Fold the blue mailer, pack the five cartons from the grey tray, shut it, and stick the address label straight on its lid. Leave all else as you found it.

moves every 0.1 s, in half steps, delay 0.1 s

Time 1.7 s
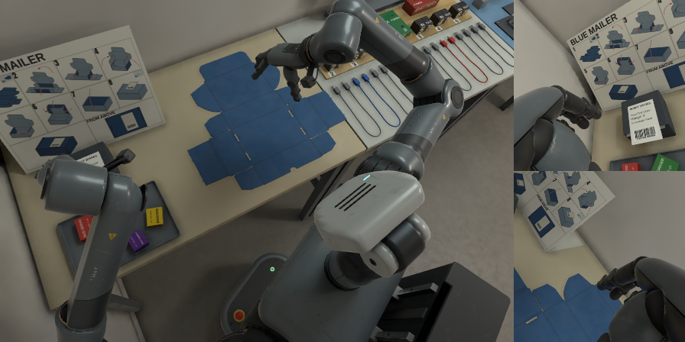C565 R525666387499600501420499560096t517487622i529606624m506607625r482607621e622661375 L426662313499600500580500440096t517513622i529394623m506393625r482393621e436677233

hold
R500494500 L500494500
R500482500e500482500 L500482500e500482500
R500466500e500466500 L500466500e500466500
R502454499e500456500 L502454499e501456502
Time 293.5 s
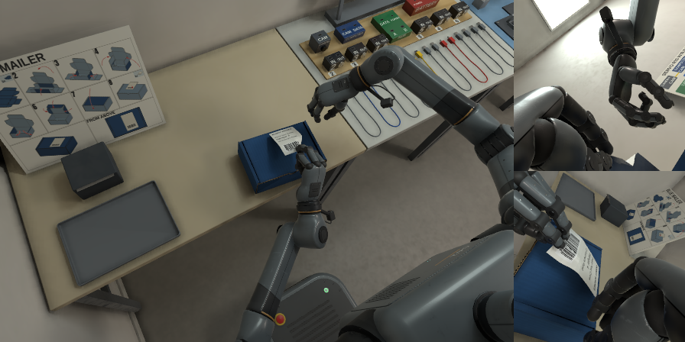C565 R561698387495600500401495487010t517534623i525560625m506560625r487540567e659667348 L544700359464519591472591470000t516458623i524447624m506449624r486457556e509704231

R442500476 L498520499
R442504476 L499518498
R444508478 L501516498
R447514479 L503512497
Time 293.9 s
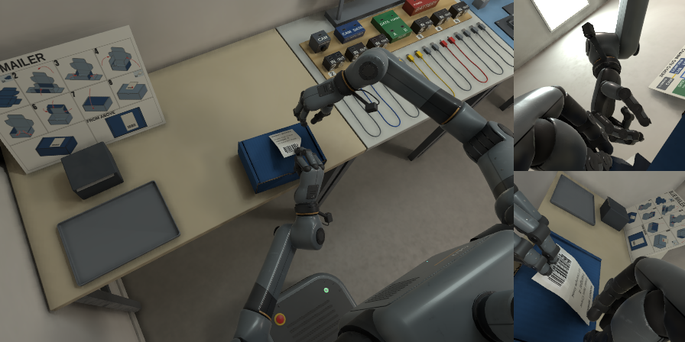C565 R550699383495600500401495487010t517534623i525560625m506560625r487540567e652668350 L544704359466519592471591470000t516458623i524447624m506449624r486457556e508703232

R456524481 L503510495e505502495
R465532485 L501508496e505502495
R481522493502502501500 Le501500498
R495508497
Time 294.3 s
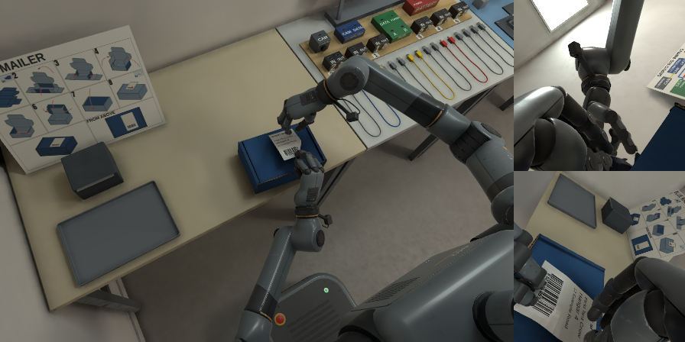C565 R540704379495600500401495487010t517534623i525560625m506560625r487540567e644670350 L544706358466519592471591470000t516458623i524447624m506449624r486457556e509703231

hold
hold
R501506502500498500500 L502500499500498500500
R501514502 L504500501500496500500
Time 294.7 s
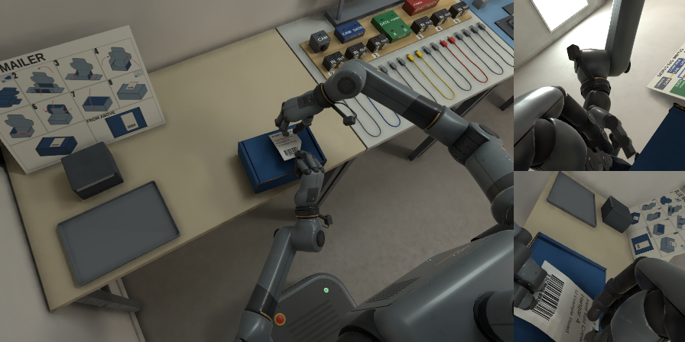C565 R539705378495600501401495488010t517534623i525560625m506560625r487540567e644671350 L544706358466519592471591470000t516458623i524447624m506449624r486457556e509703231

R500520500
R499524498
R499524498
R500520500
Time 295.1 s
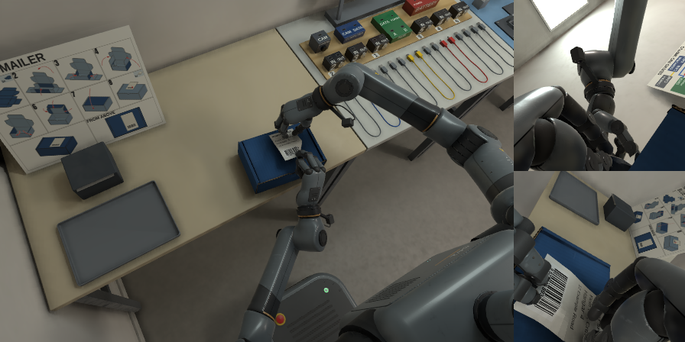C565 R539709379495600501401495487010t517534623i525560625m506560625r487540567e644672349 L545706358464519591472591470000t516458623i524447624m506449624r486457556e510704231

R500512500
hold
hold
R500504500 L500498500t501495499i500503499m500501500
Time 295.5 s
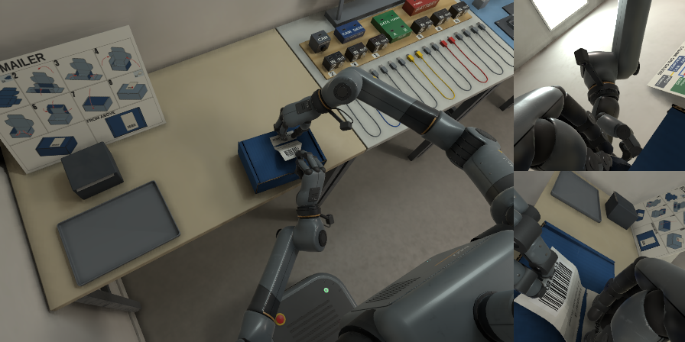C565 R539711379495600501401495487010t517534623i525560625m506560625r487540567e644673349 L545706358464519591472591470000t517458623i524447624m506449624r486457556e510704231

R500506500 L500496500t500499500i500500501m500501500
L500496500t500501500i500499500m500499500
L500496500t500502500i500499500m500498500
Rt500499501 Lt500502499i500498499m500497499
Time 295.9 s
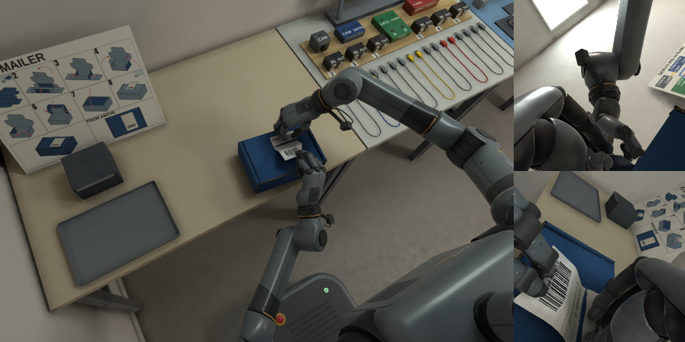C565 R539711379495600501401495487010t517534623i525560625m506560625r487540567e644673349 L545706358464519591472591470000t516459623i524446625m506448624r486457556e510704231

L498498499t500503500i500497500m500497500
L501500496t500510500i501491500m500490500r500502504
L503500489t500515501i501490501m500489501r500503506
L506500482t499515500i501492500r500503507
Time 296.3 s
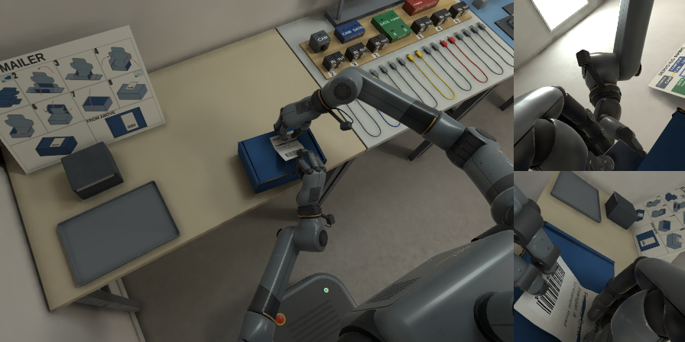C565 R539711379495600501401495487010t517534624i525560625m506560625r487540567e644673349 L545705358464519591472591470005t517463623i524442624m506443624r487458557e510704231

Rt500498500 L508498475t499511500m500496501r500501506
L513498470i500498500m500498500r500500504
L515496463t499500500r500499503
R502506501 L509492458t500495500
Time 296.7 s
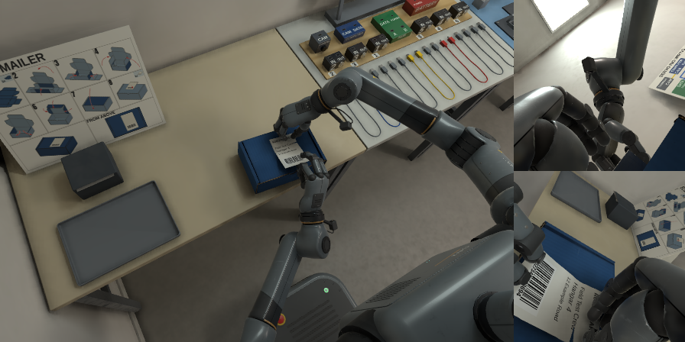C565 R539711379495600501401495487010t518534624i525560625m506560625r487540567e644673349 L547705353464519591472591470029t517479623i525434624m506434625r487460565e510704227

Rt498497500 L502488460t500494500
L498492476t500495500
hold
L501500502
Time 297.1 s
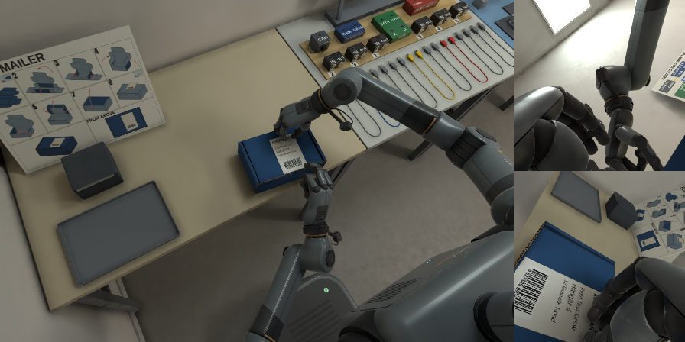C565 R539711378495600501401495487010t517534623i525560625m506560625r487540567e644673349 L548703344464519591472591470024t517474623i525434625m506434624r487460567e509703220

Rt498497501
hold
hold
L499502502
hold
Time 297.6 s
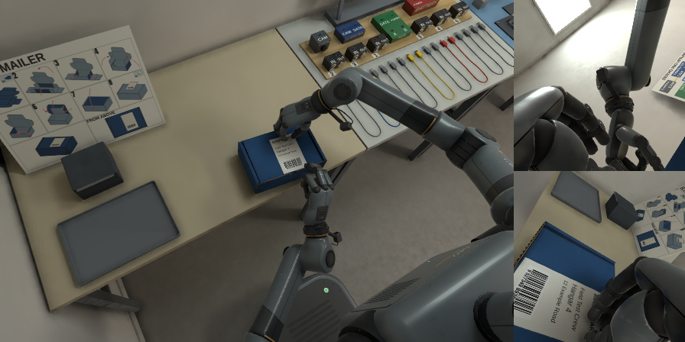C565 R539711378495600501401495487010t517534623i525560625m506560625r487540567e644673349 L548703345464519591472591470023t517473623i525434625m506434624r487460567e509703220

hold
Rt498496501
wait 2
R502494501 L465486485498494492500t500506500i501494500m500494500e496494468
R501484498 L429470467495490483500t500509500i501491500m500491500e488482441
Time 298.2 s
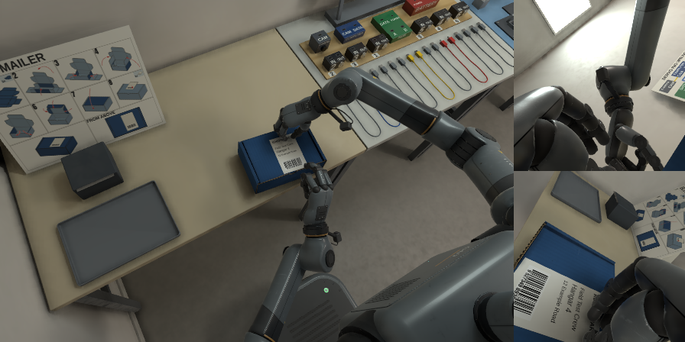C565 R539711378495600501401495487010t517533623i525560625m506560625r487540567e644673349 L548703344464520591472591470024t517473623i525433625m506433624r487460567e509703220

R499482473t499499501 L414464457494488479500m500492500e484474432
R497490449t501502500 L413466455494486477500e489474435
R499504457 L413470455494484477500e496474437
R503514481t501502499 L414474457493482475500
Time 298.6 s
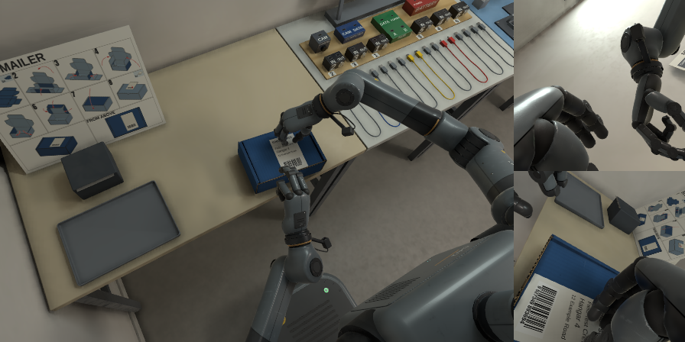C565 R539709372495600501401495487012t516531624i525560625m506560625r487540567e646673349 L529696335460531587491593463041t517482623i526425625m506424624r487460567e506698207

R503516497 L414478459493480475500
R501512502 L412478457495480474500
R500506506 L413476453496480476500
R501502510 L420476455497480480500
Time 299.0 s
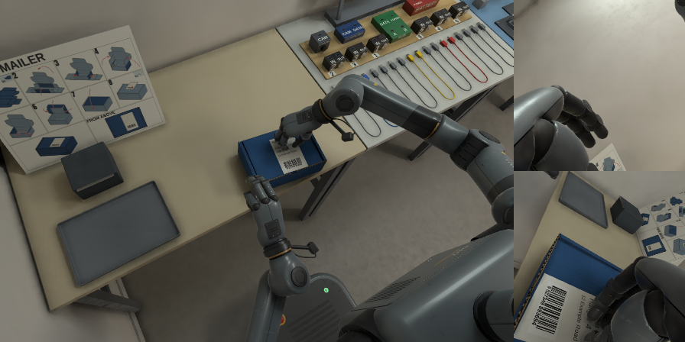C565 R539711371495600501401495487011t517533624i525560625m506560625r487540567e647674348 L510691325456543579514590459041t517482623i526425625m506424624r487460567e506691194

R500502516 L450486474499488488500
R501502518 L481496493
R501502512
hold
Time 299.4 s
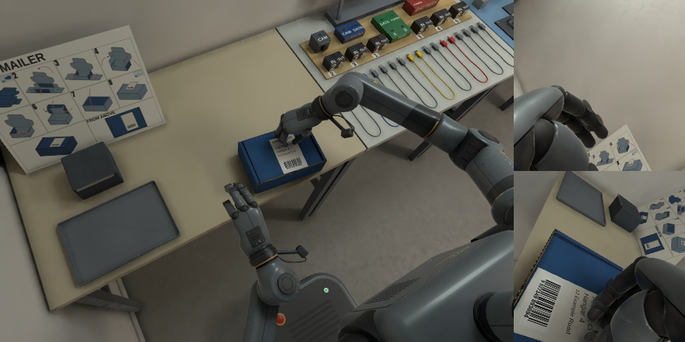C565 R540711374495600501401495487010t517534623i525560625m506560625r487540567e646673348 L501689320455547576523588459041t517482623i526425625m506424624r487460567e507687187

L500500500500498500500
hold
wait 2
R501504502
R499504504
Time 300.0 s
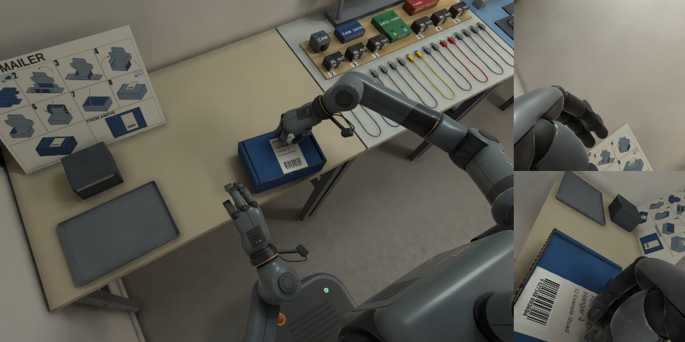C565 R540711374495600501401495487010t517534623i525560625m506560625r487540567e646673348 L501689320454547576524588460041t517482623i526425625m506424624r487460567e507687187

R500504508t499498501
R502504514
R502504516
R502504514
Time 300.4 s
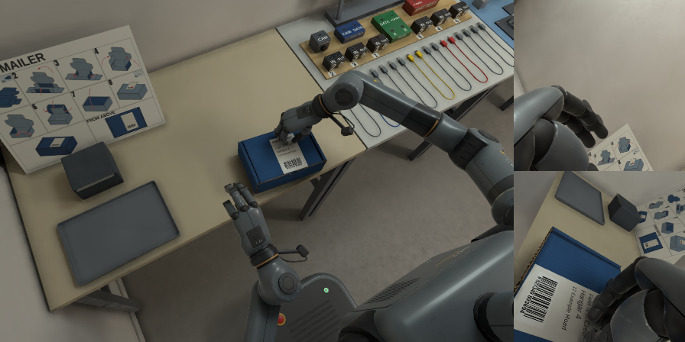C565 R540711375495600501401495487009t518535624i525560625m506560625r487540567e646673348 L501689320454547576524588460041t517482623i526425625m506424624r487460567e507687187

R501506512t498497501
hold
hold
Rt498496500
